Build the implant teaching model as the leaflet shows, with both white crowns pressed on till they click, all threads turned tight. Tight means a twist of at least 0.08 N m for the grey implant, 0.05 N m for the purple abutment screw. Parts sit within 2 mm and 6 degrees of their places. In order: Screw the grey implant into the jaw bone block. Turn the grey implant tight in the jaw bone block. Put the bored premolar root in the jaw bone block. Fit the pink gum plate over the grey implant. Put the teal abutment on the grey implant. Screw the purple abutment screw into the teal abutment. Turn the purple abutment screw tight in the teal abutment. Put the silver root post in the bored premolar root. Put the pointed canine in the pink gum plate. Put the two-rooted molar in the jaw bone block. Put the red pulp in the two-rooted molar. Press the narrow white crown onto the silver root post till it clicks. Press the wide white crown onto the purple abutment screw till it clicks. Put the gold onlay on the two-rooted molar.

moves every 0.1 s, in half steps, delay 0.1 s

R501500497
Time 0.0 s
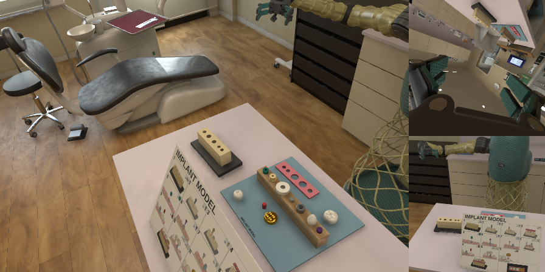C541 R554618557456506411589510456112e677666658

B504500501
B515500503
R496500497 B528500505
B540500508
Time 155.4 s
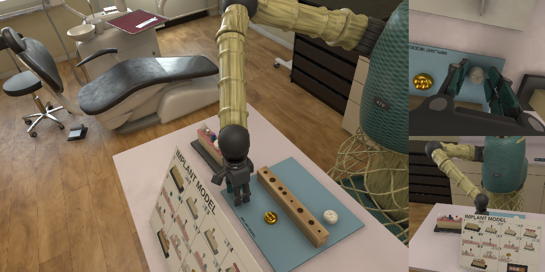C541 R503691390500600500466500594044e518583498

hold
R502500499500500500478
hold
R500500500
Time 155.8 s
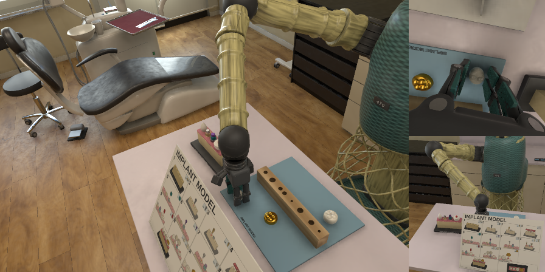C541 R503691390500600500466500594028e518583498

hold
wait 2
R500498500500500500490
hold
hold
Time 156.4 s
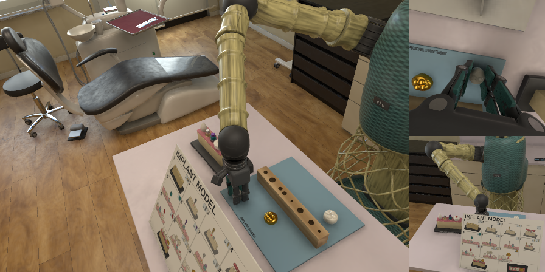C541 R503691390500600500466500594027e518583498

hold
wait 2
R502486499
R502466499
R500434500e512470514
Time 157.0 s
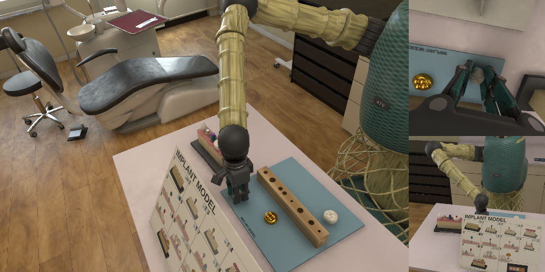C541 R503689390500600500466500594027e519580499

R500410504500498500500e514462524
R495408516500486500500e512464534
R489424532500472500500e507478546
R478452555502454499500e499498565
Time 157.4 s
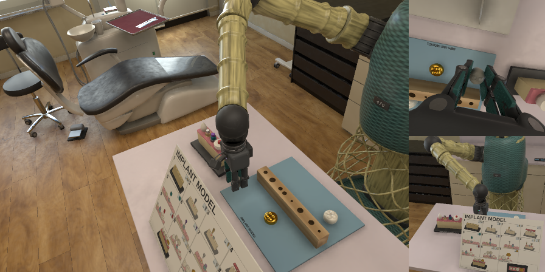C541 R502670393500600500459500591027e522573507

R472476574502438499500e493514581
R469488587500428500500e492522591
R468490589500424500500e495526594
R468490589502422499500e500524589
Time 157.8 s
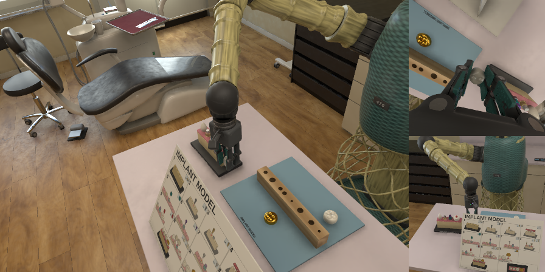C541 R496665409500600499421500561027e520578526

R467492590502422499500e501528589
R467492590502424499500e505528587
R467492590502424499500e510528582
R468490589502424499500e513526581
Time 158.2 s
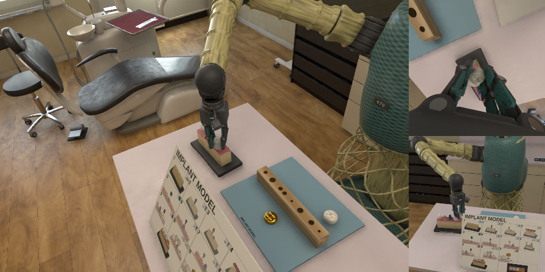C541 R488663430500600500400500507027e522584546

R470490584500426500500e515524575
R475494571500438500500e512522561
R480500554503454501500e509522545
R488510530503472501500e504514522
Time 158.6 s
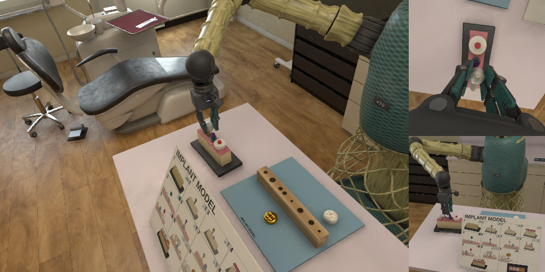C541 R482661447500600499410500457027e524589560

R496518511500486500500
R499514503
hold
hold
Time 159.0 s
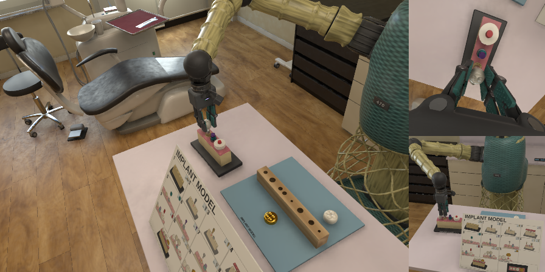C541 R481664450500600500414500448027e525591562

hold
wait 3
R501500497
hold
hold
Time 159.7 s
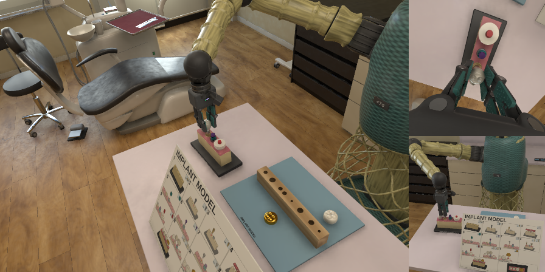C541 R481664450500600500414500448027e524591561

R502498499
hold
R500504500
R500512500
R500518500
R502520499
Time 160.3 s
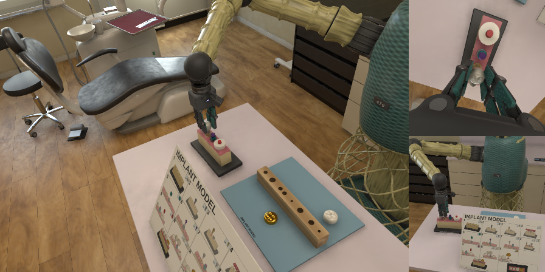C541 R481667450500600500414500448027e524591561

R501518497
R501516497
R502512499
hold
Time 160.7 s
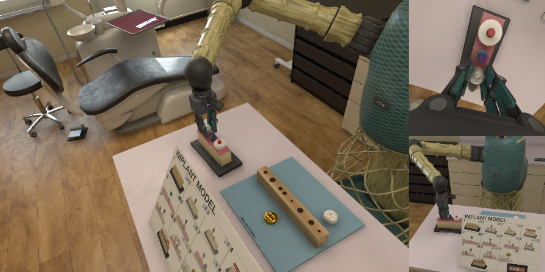C541 R481671450500600500414500448027e524592561

hold
hold
R500506500
R500512500e496512502
R500514500
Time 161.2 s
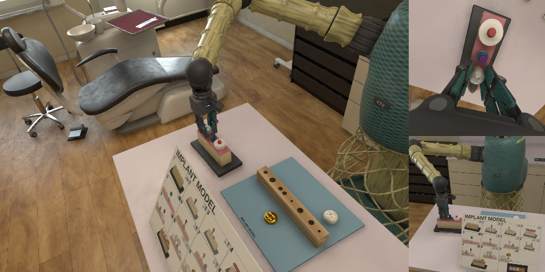C541 R481672450500600500414500448027e523593561

R500512500
R501512497
R502514499
hold
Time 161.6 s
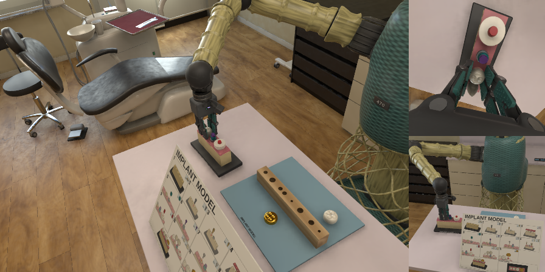C541 R481673450499600500414499449027e523594561

hold
R500506500
R500500500502500499511
hold
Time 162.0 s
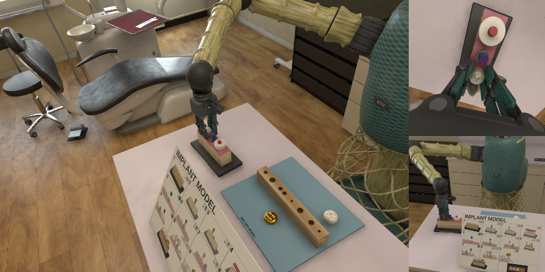C541 R481673450500600500414500448028e523594561

R502498499
R502498499
hold
R500492500
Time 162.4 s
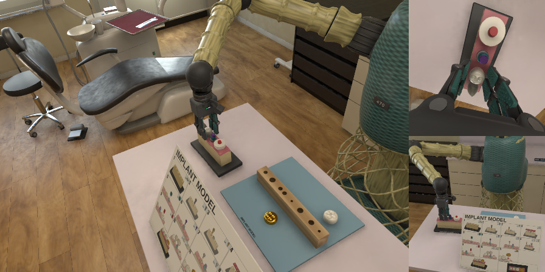C541 R481673450500600500414500449038e523593561

R500482500
R502468499
R501458497e504488500
R501464497e504492503
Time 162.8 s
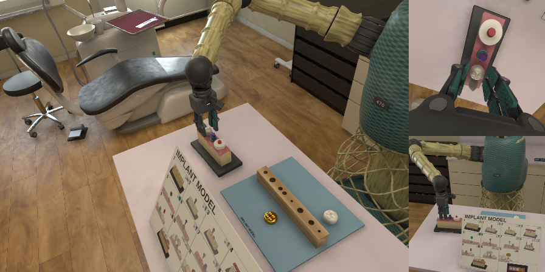C541 R481667450500600500414500449038e524591561

R502478499
R500490500
hold
hold
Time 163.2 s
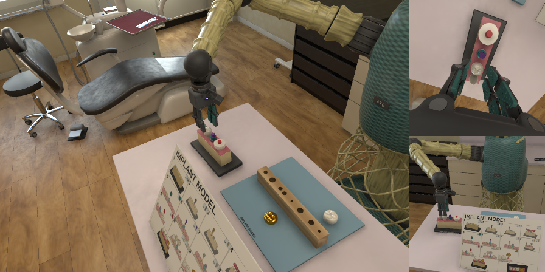C541 R481664450500600500414500449038e524590561

R510500488497498504514
R523502475495492507500
R545504455490486516500e502496499
R562506436487480522500e500496496
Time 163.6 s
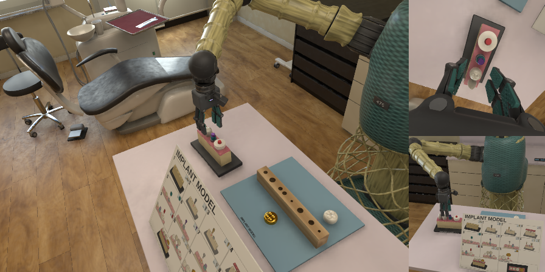C541 R486664444493600496418492444052e525589561

R577508422486474529500e497492486
R585508411483470533500e494486474
R591508408486468529500e489484456
R592506407488470526500e486482440
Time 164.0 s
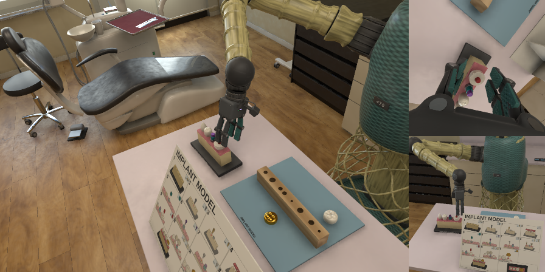C541 R504666426474595482436469430052e523586554

R592510407493470517500e483484426
R592510407497468508500e482486415
R592510407502468504500e482488406
R593510409503470501500e485490398
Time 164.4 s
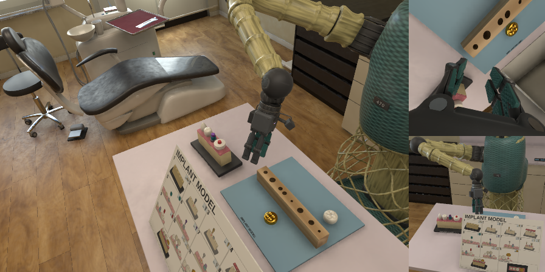C541 R524669406471592473457462418052e520583535

R593510409506470499500e490490389
R592510410511470495500e495492382
R592512410522470489500e501492368
R592512412528470484500e507502356
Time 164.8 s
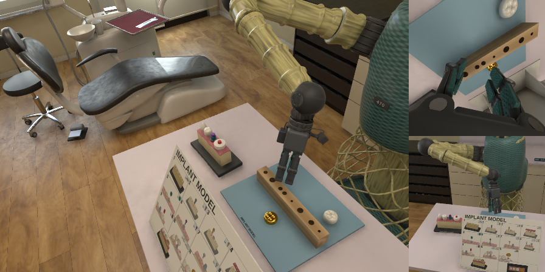C541 R545671386480595477475473407052e519580508

R592510412530470480500e511512356
R589514418530470480500e515524363
R572526433523476484500e515534386
R551538450515482486500e509540415
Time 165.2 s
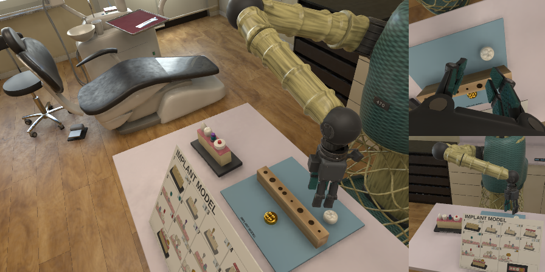C541 R563675369496600496494496400052e522585478

R528540475507490492500e503534452
R510536493503496496500
R502520499
R500506500
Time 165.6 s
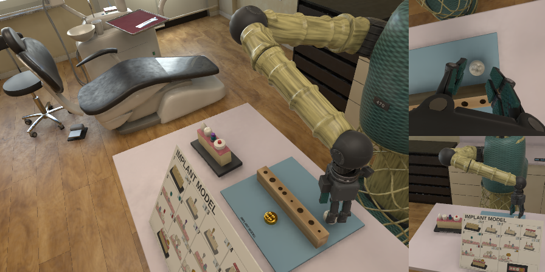C541 R567682365500600501499501400052e522591471

hold
hold
hold
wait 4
R501508502500504500500
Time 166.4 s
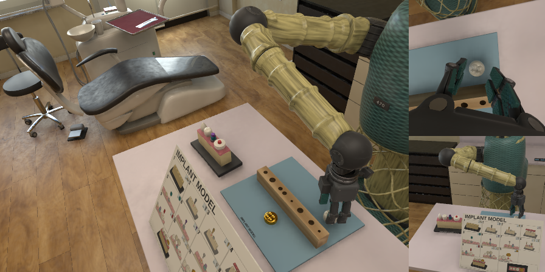C541 R567682365500600500499500400052e522591471

R501516502
R500526500500502500500
R500534500e496518493
R500532500e495522494
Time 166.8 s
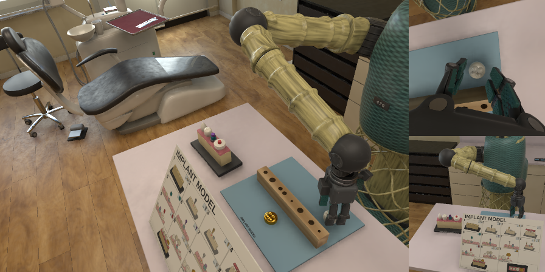C541 R567687365500600500497500400052e521593470

R502522499
R502510499
hold
hold
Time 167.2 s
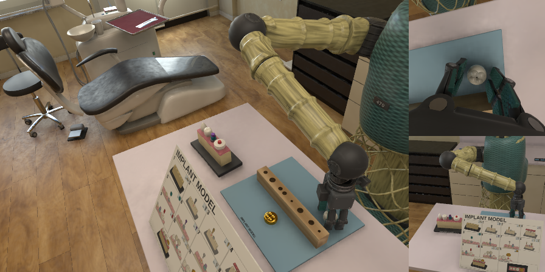C541 R567691365500600500497500400052e521595470

R500500500500500500478
hold
hold
hold
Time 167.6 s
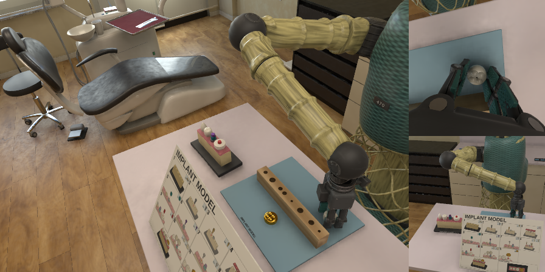C541 R567691365500600500497500400035e521595470

hold
R500500500500500500493
hold
hold
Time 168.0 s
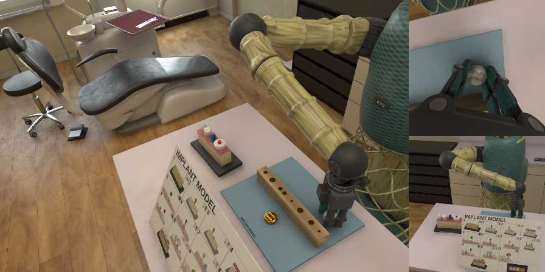C541 R567691365500600500497500400034e521595470

R499484503
R496466504500502500500
R482446518500508500500e498472532
R464438536500514500500e493468557
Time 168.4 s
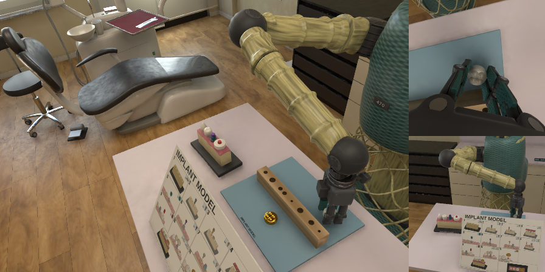C541 R565684367500600500494500400034e521591473

R437448558500522500500e486474580
R419466576500528500500e483480600
R412476584500530500500e485484605
R412476584502532499500e490486606
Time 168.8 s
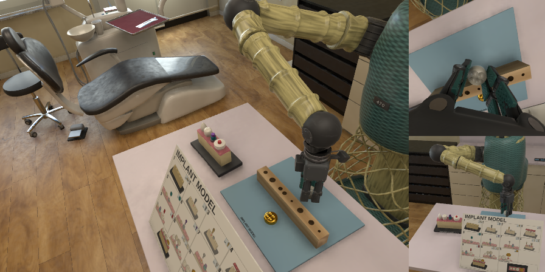C541 R549675382500600499474499403034e518586495

R412476584503532501500e494490601
R410476585503532501500e499492601
R410478585503532501500e502492599
R412478584500532500500e505496596
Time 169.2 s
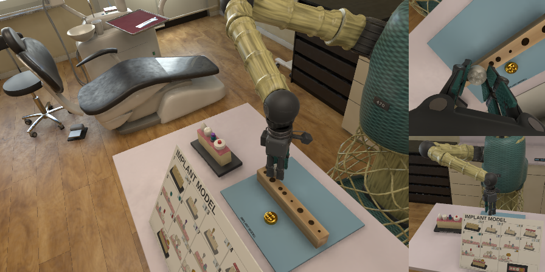C541 R529670401500600500451500413034e517584518

R411476582501532502500e508498592
R409476583503532501500e511500586
R411478582502532499500e514502582
R412478584501532502500e516502577
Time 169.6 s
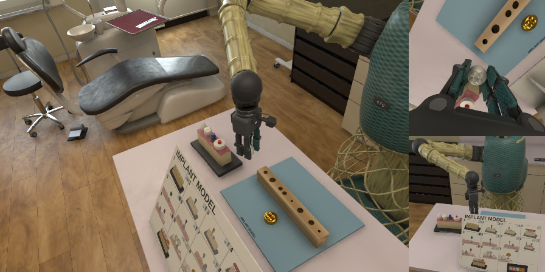C541 R509665420501600500431500427034e519585538

R412476584501532502500e518500572
R415478580503530501500e518500563
R425482569503526501500e513506549
R441488552501520502500
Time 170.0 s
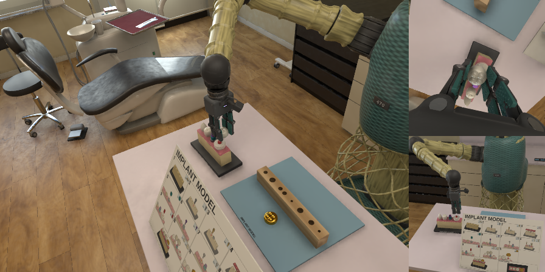C541 R491660437500600500417500445034e523586552

R464504531501512502500
R485516514501506502500
R496514502
hold
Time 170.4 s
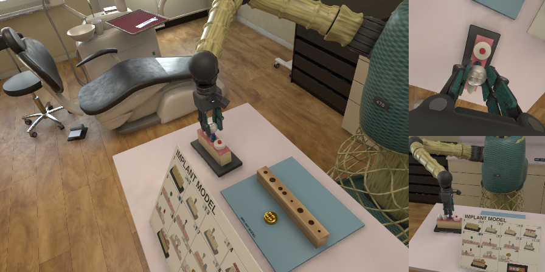C541 R485662442500600500413500450034e524587555

R502500499
hold
hold
hold
R503498496
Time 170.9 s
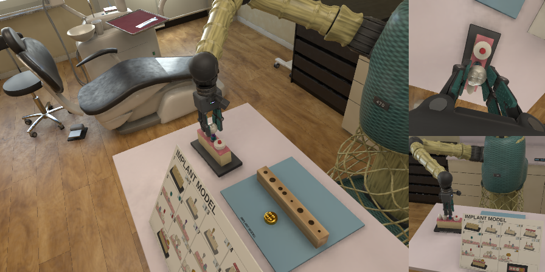C541 R485663442500600500413500450034e524587555

hold
hold
hold
R502508499
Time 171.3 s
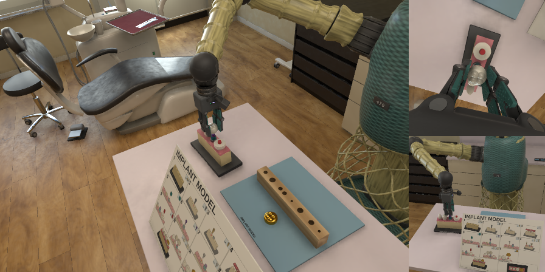C541 R486662442500600500414500450034e523586555

R501516497
R501520497
R500520500500502500500
R500518500
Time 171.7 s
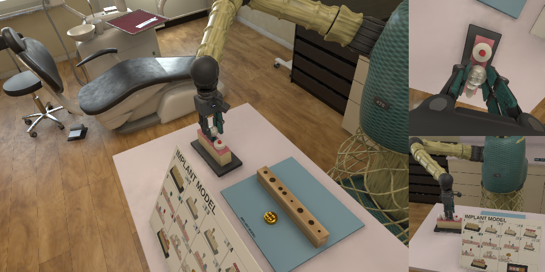C541 R486667442500600500413500450034e523588554

R500514500
R502508499
hold
hold
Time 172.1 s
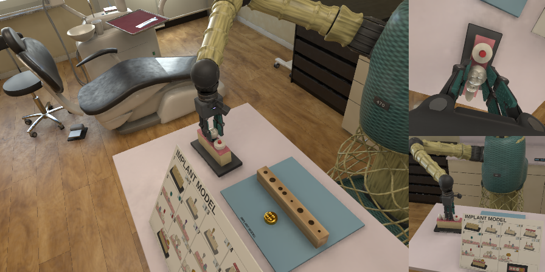C541 R486668442499600500413499451034e523588554

R501506502
hold
R499504503
R499502503
R498500501
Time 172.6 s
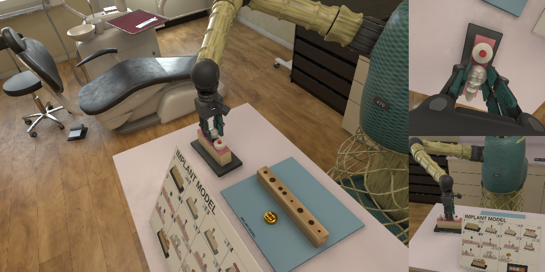C541 R486668442500600500413500450034e523588554

hold
R499498498e497506499
hold
R502500499
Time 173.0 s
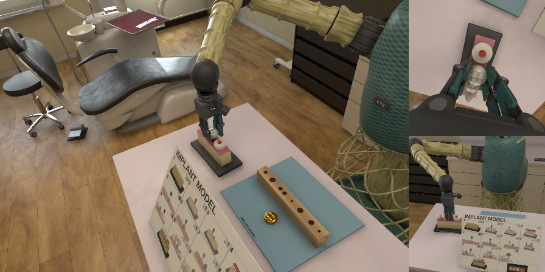C541 R486668442500600500413500451034e522589554

hold
hold
R503498501
hold
R501500502
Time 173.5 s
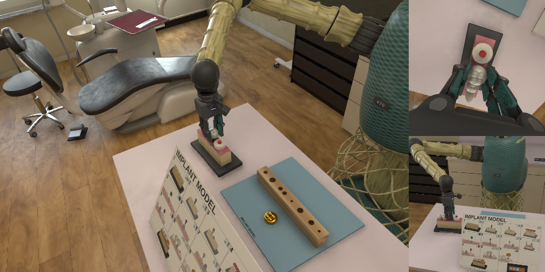C541 R486668442500600500413500451034e522589555

R499500503
R498500501
R498502501
R500502500
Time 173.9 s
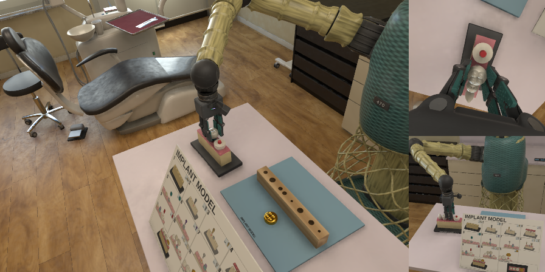C541 R486668442500600500413500450034e522589555

R500502500
hold
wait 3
R500506500
R502512499
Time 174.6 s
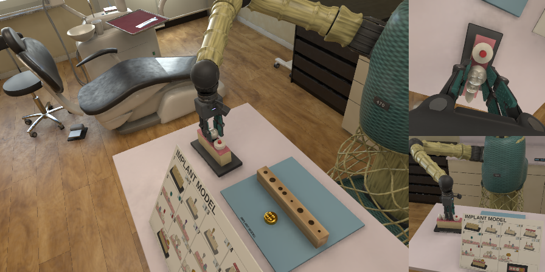C541 R486669442500600500413500451034e522589555

R502514499
R500512500
R500514500
R502516499
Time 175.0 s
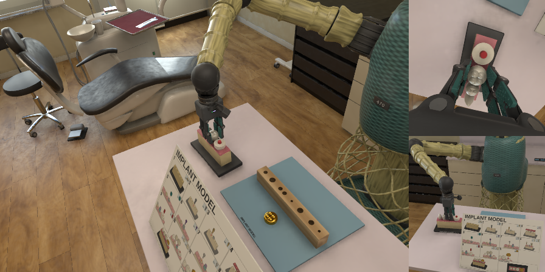C541 R486671442499600500413499451034e522590554

hold
hold
R502504499
R502498499
R502496499
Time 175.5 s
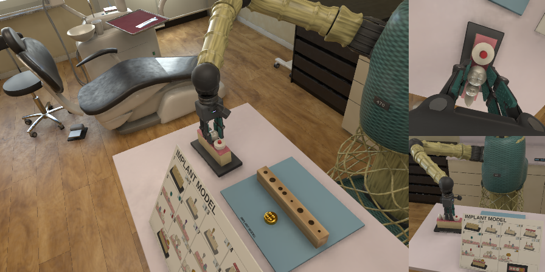C541 R486671442499600500413499451034e522589554

hold
hold
R501496497499500498512
hold
hold
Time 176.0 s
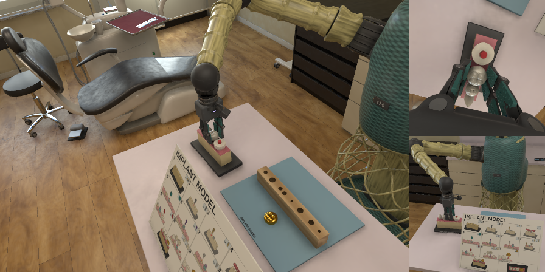C541 R486671442500600499413500451047e522589554

hold
R500492500
R500476500e503496501
R502464499e504492503
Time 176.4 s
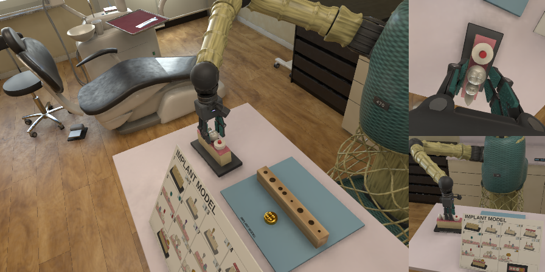C541 R486668442500600499413500451046e523589555

R502464499e505488502
R502474499e504490500
R502488499e502496499
R500496500e499498498
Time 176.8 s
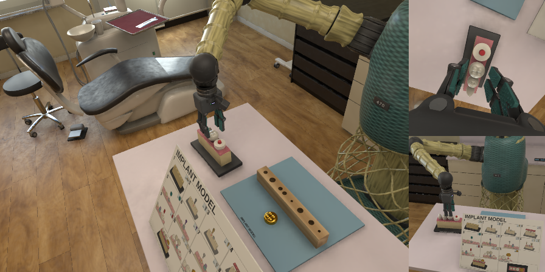C541 R486663442500600499413500451046e523587555

Re499500498
hold
R505500491499500503503
R510500479495500509500
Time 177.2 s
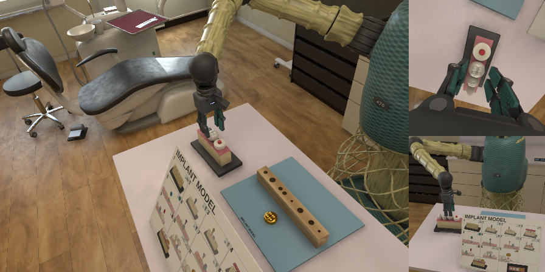C541 R486663441500600499413499451046e523587555

R520502459489500519500
R534502434480500528500e500492491
R547502410477500534503e496490478
R554504393473500536500e492484457
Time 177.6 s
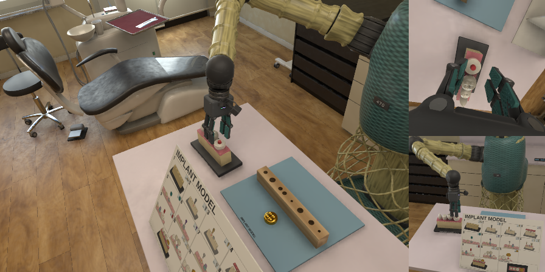C541 R493663428480597487415477452049e523584551

R559506384474500529500e489482436
R563506384481500516500e484488419
R563506384490500503500e482492400
R563508384496500491500e484494387
